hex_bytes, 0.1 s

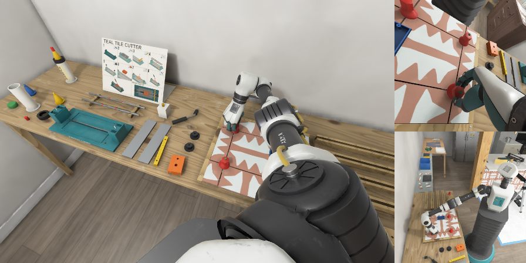R 185 657 584, 18 96 21, -60 28 -75, 24, tips 15 27 124, 24 66 125, 6 66 125, -10 43 56, -22 42 51. Base. Head -40 50. Camera 707, 0 77 64, 100 0 0

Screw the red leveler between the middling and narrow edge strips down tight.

8008008007FA8B4A7AE6A800800800800800800800800800800800800800800800800800800800800
